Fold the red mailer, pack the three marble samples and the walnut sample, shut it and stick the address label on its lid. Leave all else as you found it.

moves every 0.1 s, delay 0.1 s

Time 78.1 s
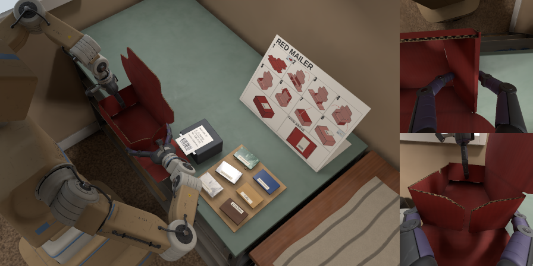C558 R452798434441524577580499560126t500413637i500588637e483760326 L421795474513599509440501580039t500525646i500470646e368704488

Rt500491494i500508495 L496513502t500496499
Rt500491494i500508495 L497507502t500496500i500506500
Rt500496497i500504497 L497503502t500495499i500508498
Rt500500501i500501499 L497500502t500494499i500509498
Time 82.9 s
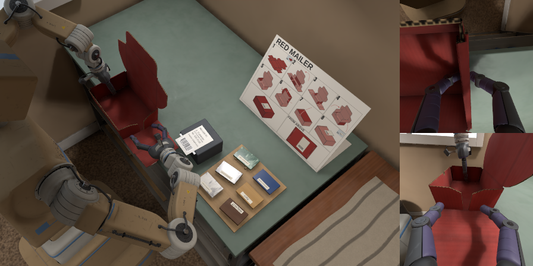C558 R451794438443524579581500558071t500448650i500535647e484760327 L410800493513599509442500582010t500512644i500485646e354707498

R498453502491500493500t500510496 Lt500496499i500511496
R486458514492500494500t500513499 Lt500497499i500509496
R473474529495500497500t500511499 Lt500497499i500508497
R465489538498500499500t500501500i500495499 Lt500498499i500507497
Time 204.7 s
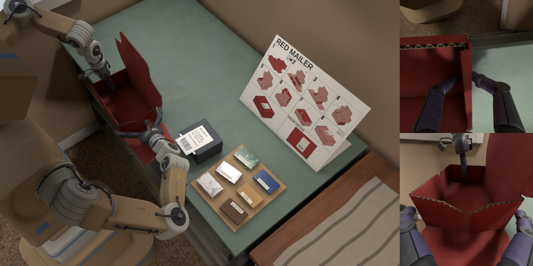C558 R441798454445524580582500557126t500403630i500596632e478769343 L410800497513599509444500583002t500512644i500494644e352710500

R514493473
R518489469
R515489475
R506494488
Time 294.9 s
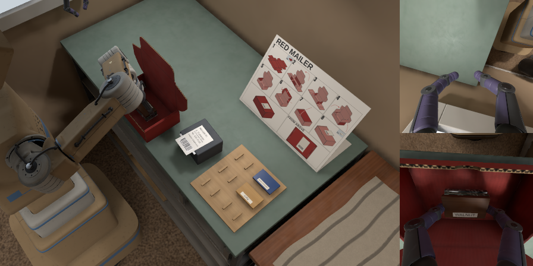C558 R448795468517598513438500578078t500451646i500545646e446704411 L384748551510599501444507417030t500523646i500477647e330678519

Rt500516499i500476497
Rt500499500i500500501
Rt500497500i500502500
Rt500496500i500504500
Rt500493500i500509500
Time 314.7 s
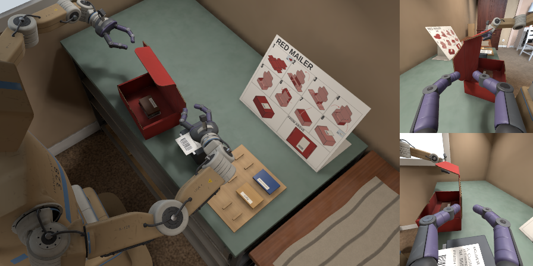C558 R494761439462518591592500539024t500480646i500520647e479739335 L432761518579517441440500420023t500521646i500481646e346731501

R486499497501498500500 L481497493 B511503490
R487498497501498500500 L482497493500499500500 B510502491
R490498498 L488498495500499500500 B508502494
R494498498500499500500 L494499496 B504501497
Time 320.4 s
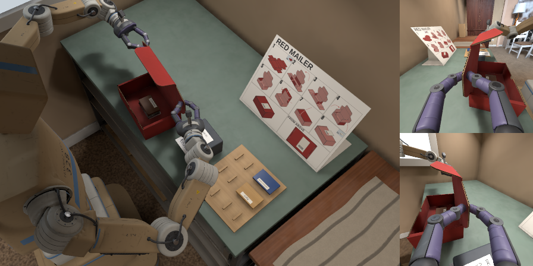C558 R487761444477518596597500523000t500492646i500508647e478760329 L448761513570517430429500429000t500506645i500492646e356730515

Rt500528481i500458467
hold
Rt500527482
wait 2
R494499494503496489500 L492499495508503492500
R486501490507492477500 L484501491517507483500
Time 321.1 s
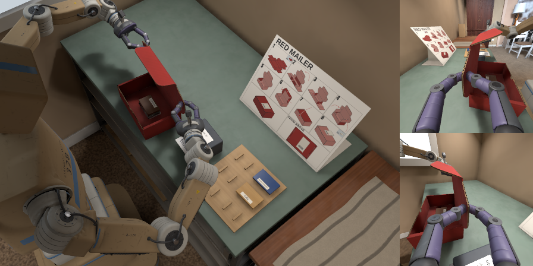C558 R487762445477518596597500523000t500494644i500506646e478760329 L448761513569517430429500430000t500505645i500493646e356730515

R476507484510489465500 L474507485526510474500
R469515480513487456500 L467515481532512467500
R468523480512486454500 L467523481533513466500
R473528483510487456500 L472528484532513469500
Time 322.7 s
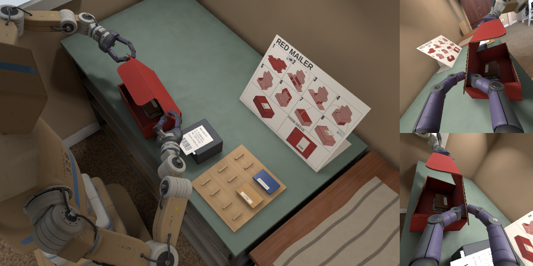C558 R474766438496517598592463510000t500494644i500506646e469771316 L435767505582518446444537426000t500505645i500493646e328730513

R484493515505534523500 L506494477478466507500
R483496516505527516500e419537553 L506496475484473503500
R484499516503519509500e426523551 L506498475490482501500
R486501514500512503500 L506500476496491500500
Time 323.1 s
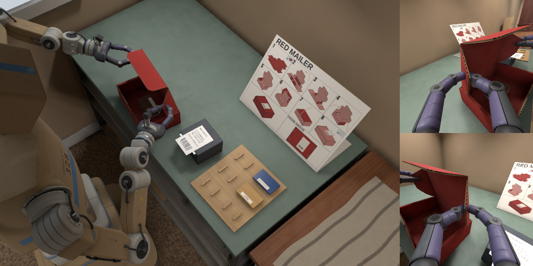C558 R470764444538516591593498462000t500493645i500506645e443788332 L438764500598518488487504401000t500506645i500493645e318728511

R486502511 L505502478499496500500
R485505506 L500506481
R483510501499497499500 L495511481500505500500
R481515498499494499500 L491516481500508501500
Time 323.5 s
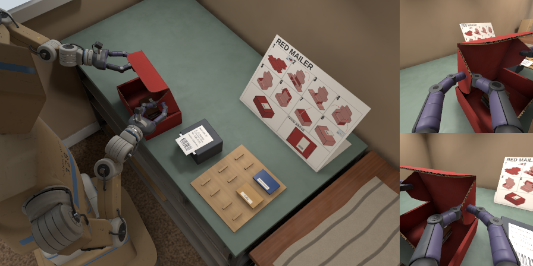C558 R466765447548517586587501451000t500492646i500507645e429790342 L438765495599517500500501400000t500507646i500491645e320730511

R481518498498494500500 L491519482499507502500
R482519499497495501500 L492521483499506503500
R485517500495495501500 L495519484499506505500
R487515501493493502500 L496518487499507508500
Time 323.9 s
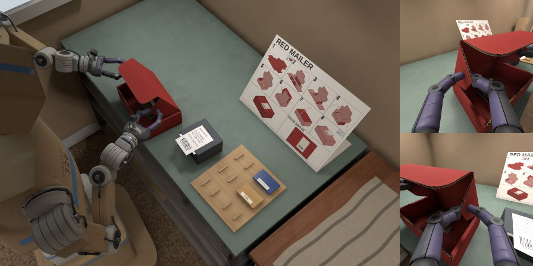C558 R461772444547518586588501452000t500492646i500509646e425793336 L433771492599517497497501400000t500506645i500490646e319732510

R489516502493490503500 L497518488500510509500
R490517502492488503500t500529480i500456467 L498519489500513510500
R492516503492486503500 L499518490499515510500
R493515503492486504500 L500517491499515510500
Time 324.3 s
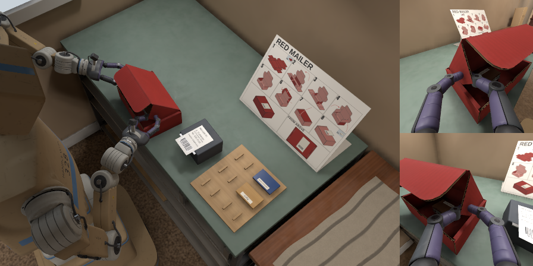C558 R458778442541526588591500458002t500492646i500510646e428793332 L431778490596526492491502400003t500506645i500487646e318731510

R494511503494489503500e526494494 L501513492499513507500
R494507504
hold
L502505492
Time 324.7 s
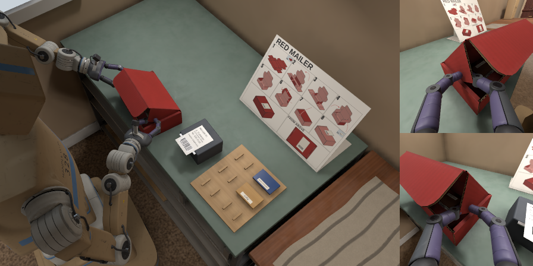C558 R458782442533533589594498466005t500490646i500512645e434792329 L430781490594532485484502401006t500507645i500485647e318730510

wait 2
Rt500528482i500456472 Lt500472482i500546470
Rt500515490i500472486 Lt500486492i500531485
Rt500497498i500497498 Lt500505499i500507497
Rt500490500i500508501 Lt500513501i500496500
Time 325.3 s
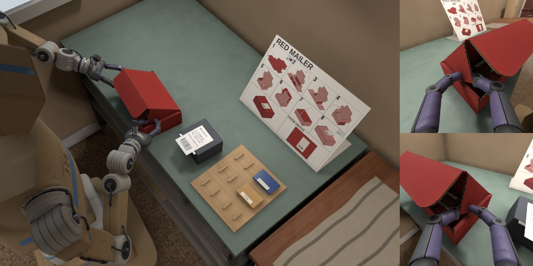C558 R458783442533533589594499466006t500489646i500511645e434792329 L430782490593532484483502401007t500508645i500485647e318730510

R494499504t500490500i500511502 Lt500513501i500495500
Rt500491501i500511503 Lt500511501i500493501
Rt500497501i500508502 Lt500504500
Lt500499500
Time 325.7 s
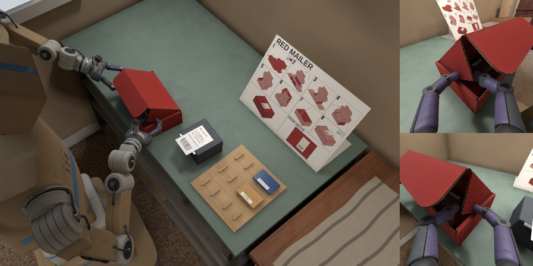C558 R457783443529534589595500469027t500478646i500522647e436791329 L431783488592534479478500402027t500523646i500479647e318730510

Rt500502500i500502500 L500499498500501501500
Ri500500499
Ri500499500 Li500501500
Ri500498500 Li500502500
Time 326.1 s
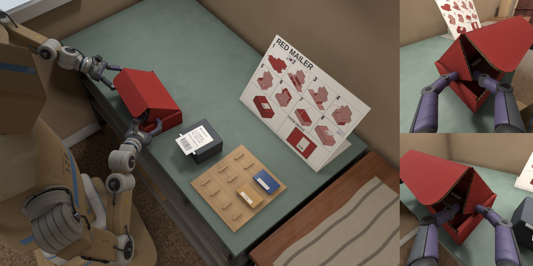C558 R456783443528534590595500470029t500479646i500524647e436791329 L431783488591534479477500403027t500521646i500477647e319730510

Ri500497500 Li500503500
R493498495t500490500i500508500 L493497495t500511500i500492500
R481496486i500509499 L479495489i500490499
R479493474500499500500t500491500i500510499 L468493493500501500500i500490499
R494490463500498500500i500503500e512497468 L466490512501502499500i500496499
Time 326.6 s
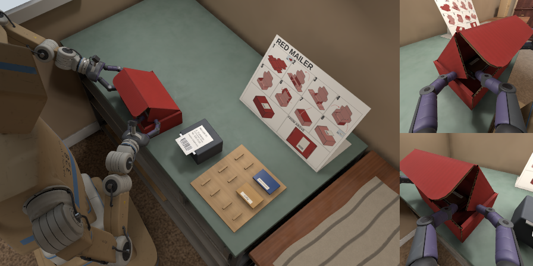C558 R451782439528534590596500471043t500471646i500530647e432793324 L425782485591535478477500403043t500530646i500470647e313725508

R507486465500495499500i500499500e548483463 L475487524501506499500i500501500
R513483479500490498500e575465474 L490484522501510500500i500502500
R516483489499487499500 L499482518502512500500
R516483491498486499500 L501480516502514500500
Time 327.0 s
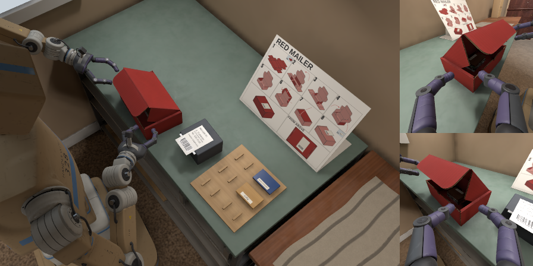C558 R453776428521533592598498478046t500469646i500531647e450786314 L416777493589534471469501405046t500531646i500469646e307719505

R514476497498484498500 L505473512502516500500
R512468504498481498500 L511466506503518500500
R510463511497480498500 L516461500503519500500
R507462515497481499500 L518461495502518500500
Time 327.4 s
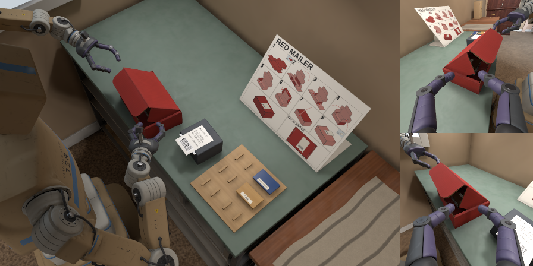C558 R458766428501534594600495501046t500469646i500531647e474765313 L418766498580535452448505415046t500531646i500469646e311720507

R504472511498487499500 L513473495502512500500
R501488503 L505489496
L500496496
hold
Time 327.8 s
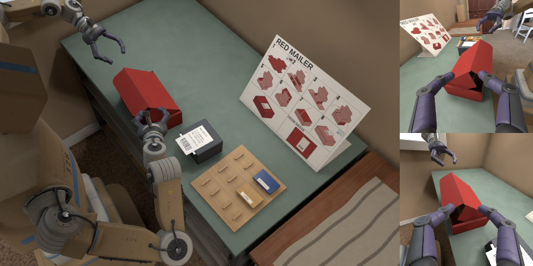C558 R460756432484537592598493519046t500469646i500531647e482753320 L423756496571537440433507426046t500531646i500469646e320723511

hold
hold
L500499499
R500499500 L500499499
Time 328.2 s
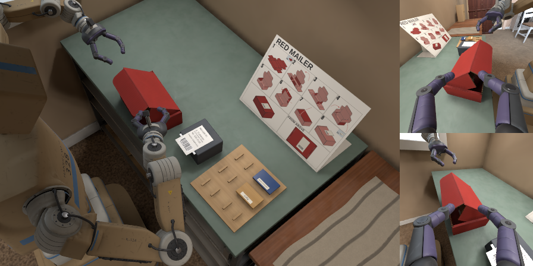C558 R460756432484537592598493519046t500469646i500531647e482753320 L423756496571537440433507426046t500531646i500469646e320724511

L500499499
R500499499
hold
hold
R491503511501495495500 L505502484504504497500
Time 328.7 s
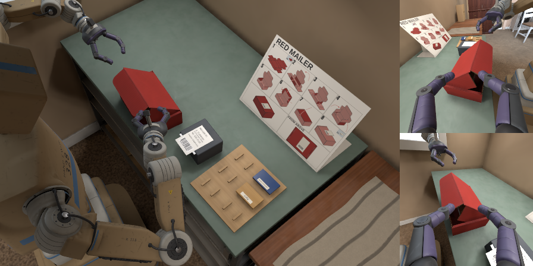C558 R460756433485537592598493519046t500469646i500531647e482753320 L424756497571537440434507426046t500531646i500469646e320724511

R482506523502490490500 L512506469508508494500
R479507528503489489500 L514508464509510493500
R480508526502490490500 L513508466508509494500
R490512516500495497500 L510512480502503499500
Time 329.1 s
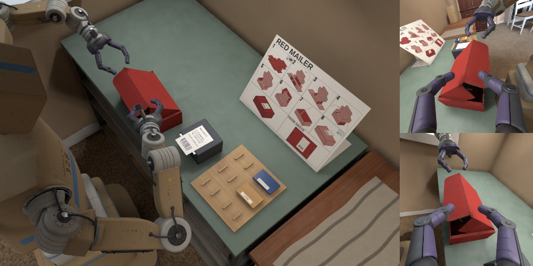C558 R453759443477537590593480532046t500469646i500531647e480754329 L428759485567538436426520435046t500531646i500469646e324726513

R501516506499500504500 L507516495497499502500e511505503
R504515502501499497500 L505515501502501497500
R503511502504495487500 L504511500510505491500
R501512501505495486500 L502512499511506490500
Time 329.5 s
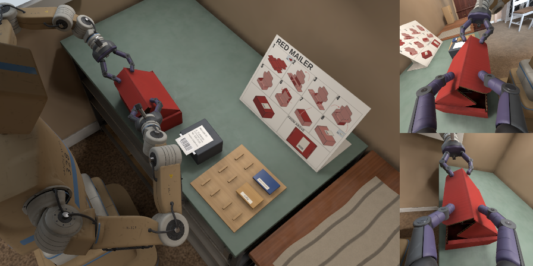C558 R453766447475538589590475536046t500469646i500531647e478757333 L432766482566537435425525438046t500531646i500469646e328728514

R501515500504496490500 L501515498508504493500
R501515500502497494500 L502515499505502495500t500499500
R501513500501499496500 L502513500503501497500
R500508500 L501508500502501499500
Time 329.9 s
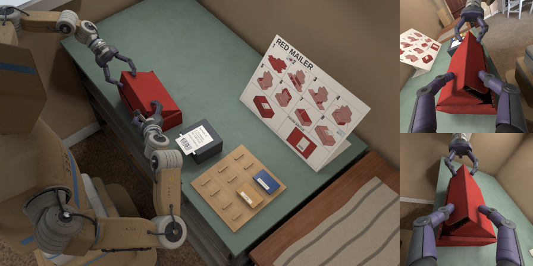C558 R453772448475537589583461540046t500468646i500531647e477760332 L433772482566537435425539446046t500532646i500469646e330730514

R500502499500500499500 L500502499
Rt500501500
hold
R500499499t500501499 Lt500499499
hold
R500501499 L500501499
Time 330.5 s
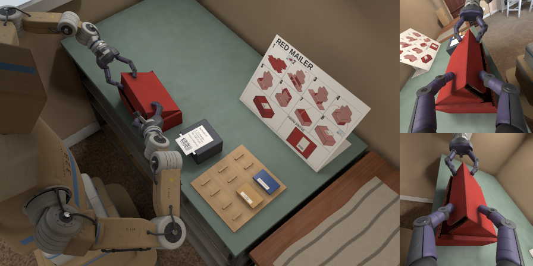C558 R453774448475538589583460540046t500468646i500531647e476761332 L433774482566538435425540447046t500531646i500469646e331731514

R499505498500501501500e500501498 L500506499499499500500
R499508497499502505500t500502500 L499509499497498503500t500498500
R499509497498503509500 L497508498494496507500t500497500i500505500
R497508497497505512500 L496507497491495509500t500492499i500512498
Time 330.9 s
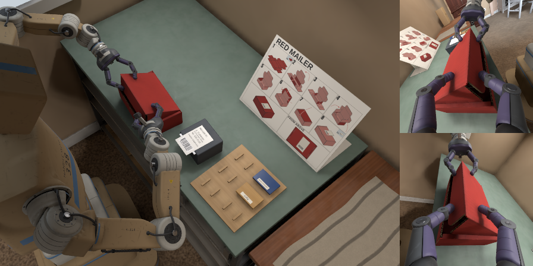C558 R453776448475537589584463539046t500469646i500531647e476762331 L433776482566538435425537445047t500532646i500469646e331732514

R493506497496506513500 L495506494490494509500t500488497i500520495
R491505497495506515500t500501500 L494506492489494511500t500490498i500516496
R490506497495507518500 L493507491487493513500t500493499i500512497
R493506498495508519500t500499500 L495507493486492514500t500496500i500506499
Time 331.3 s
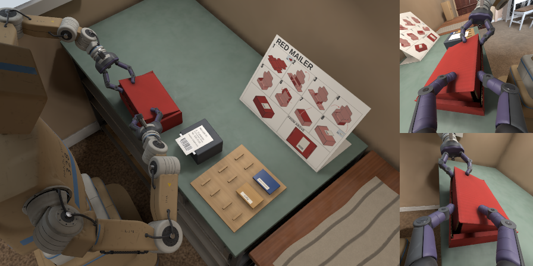C558 R451780447475538589593483533045t500470646i500531647e473766330 L431779480566537435426517435036t500527645i500475646e330733513

R494507498495508519500 L496507494486492515500
R496506498496507515500 L498507495488493512500i500502500
R498505499497504510500 L499505496492496507500t500507501i500491502
R499503499498502505500 L499502498496498504500t500508501i500488502
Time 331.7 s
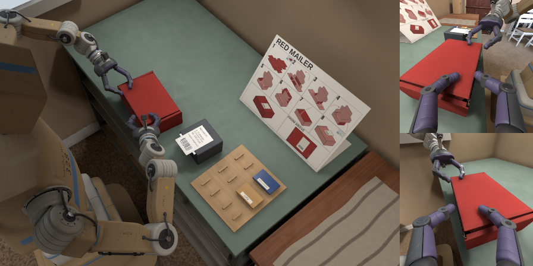C558 R448783446475537589597512522046t500469646i500531647e469771330 L429784478566538435434488426028t500524645i500479645e329735513

Li500486502
R500494498 L499493500i500489501
R501484495i500499500 L498483502i500491501
R502481495 L498481502i500499500
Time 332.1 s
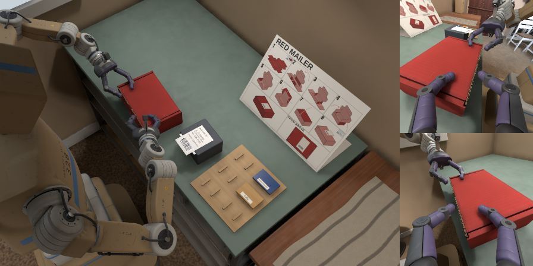C558 R448783446475538589597516520045t500469646i500531647e469771330 L429783479566538435435484425047t500531646i500468647e329734513

R501489496 L498490501i500504500
hold
R500498499 L500498499
hold
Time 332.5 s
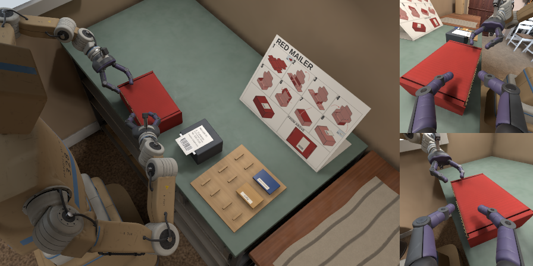C558 R449779445475538589597515520045t500469646i500530647e471769330 L428779480566538435435484425046t500531646i500468647e327732513

hold
hold
R499498498 L499498498
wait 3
R499496499 L500496499
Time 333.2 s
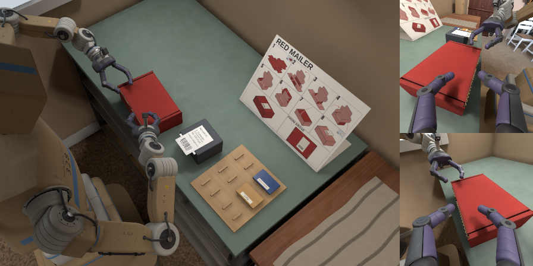C558 R449778445475538589597515520045t500469646i500530647e471769330 L428779479566538435435484425046t500531646i500469647e327732513

R499490499e493498503 L500489499e501496499
R500481499e487494505 L499481499e500492498
R500475499e487488506 L499476499e500489497
R499474498e490486506 L499474498e501489498
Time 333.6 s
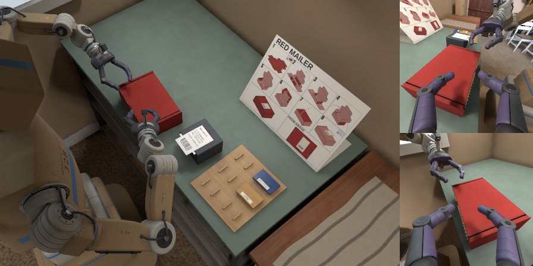C558 R449773445475537589597515520045t500469646i500530647e468767331 L428773480566538435435485425046t500531646i500469647e327730512

R499476499e492485505 L500476498e501489498
R500478499e491485505 L500478498e502490498
R500483499e489487503 L500482499e503493497
R500490499e490492502 Le503498497
